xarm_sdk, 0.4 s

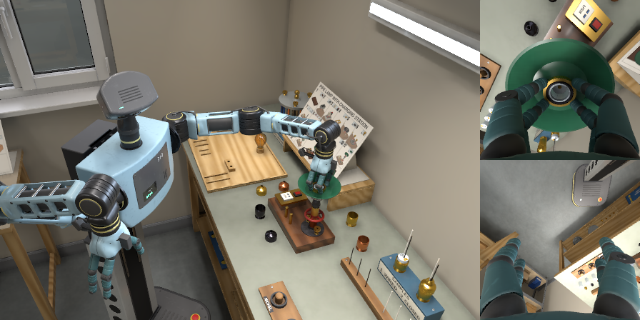R 272 -390 423, 0 0 -100, 0 100 0, 112, tips 19 -66 131, 19 66 131, -19 66 131, -19 -66 131. L 607 282 253, 0 0 -100, 22 98 0, 33, tips 19 24 130, 19 -25 131, -19 -25 130, -19 24 131. Base. Camera 754 -841 1175, -30 75 -59, 93 37 0
right.set_servo_cartesian([271.8, -389.6, 423.3, 179.9, -0.1, -179.9])
right.set_gripper_position(850)
right.move_thumb(18.6, -65.9, 131.2)
right.move_index(18.6, 65.7, 131.2)
right.move_middle(-18.6, 65.7, 131.2)
right.move_ring(-18.6, -65.7, 131.2)
left.set_servo_cartesian([607.1, 281.5, 253.4, 179.9, 0.2, 167.2])
left.set_gripper_position(255)
left.move_thumb(18.7, 24.3, 130.3)
left.move_index(18.6, -25.4, 130.6)
left.move_middle(-18.6, -24.6, 130.5)
left.move_ring(-18.6, 23.6, 131.0)
base.move(0.0, 0.0, 0.0)

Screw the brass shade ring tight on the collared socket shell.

right.set_servo_cartesian([271.4, -389.6, 423.4, 179.9, -0.1, -179.9])
left.set_servo_cartesian([606.4, 281.3, 254.0, 180.0, 0.1, 106.7])
left.set_gripper_position(143)
left.move_thumb(18.5, 15.2, 127.8)
left.move_index(18.6, -10.4, 126.1)
left.move_middle(-18.6, -9.6, 125.9)
left.move_ring(-18.6, 9.8, 126.7)
base.move(0.1, -0.1, 0.0)
